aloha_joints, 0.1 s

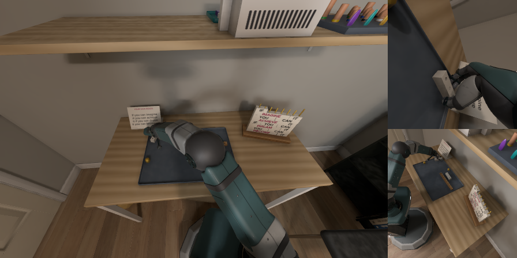R joints -65 50 79 3 -49, 383 660 787, 55 11 -83, -21 98 -1, 34, tips 15 22 124, 24 72 125, 6 71 125. Torso joints 487. Base. Head 26 49. Camera 11 207 1437, 60 28 -75, 43 -90 0
[-1.137, 0.867, 1.377, 0.060, -0.856, 0.35, 0.015, 0.022, 0.124, 0.024, 0.072, 0.125, 0.006, 0.071, 0.125, 0.487, 0.000, 0.000, 0.000, 0.445, 0.848]

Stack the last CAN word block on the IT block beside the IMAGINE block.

[-1.137, 0.876, 1.375, 0.054, -0.856, 0.35, 0.015, 0.022, 0.124, 0.024, 0.072, 0.125, 0.006, 0.071, 0.125, 0.487, 0.000, 0.000, 0.000, 0.446, 0.848]
